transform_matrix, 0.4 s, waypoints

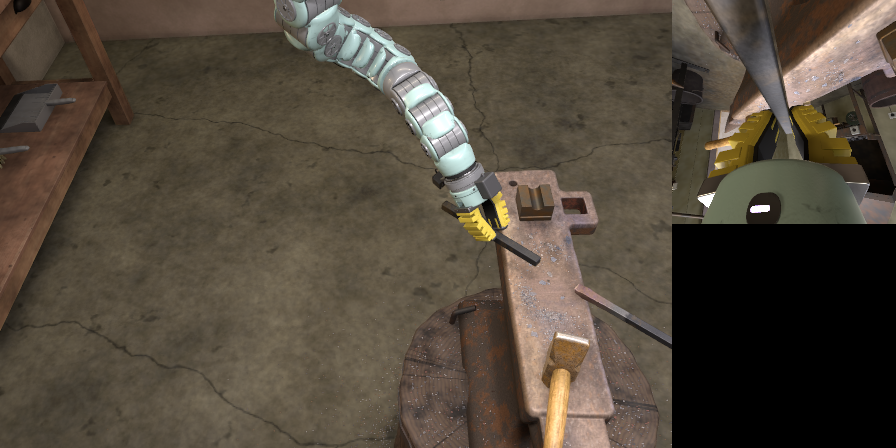R 522 203 899, 56 27 -78, -44 90 0, 11. Camera 1101 -202 1735, -63 14 -76, 32 94 -9
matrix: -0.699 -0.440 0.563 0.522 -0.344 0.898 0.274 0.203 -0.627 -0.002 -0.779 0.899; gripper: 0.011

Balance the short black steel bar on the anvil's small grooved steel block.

matrix: -0.471 -0.794 0.386 0.483 -0.620 0.609 0.496 0.273 -0.628 -0.005 -0.778 0.906; gripper: 0.005
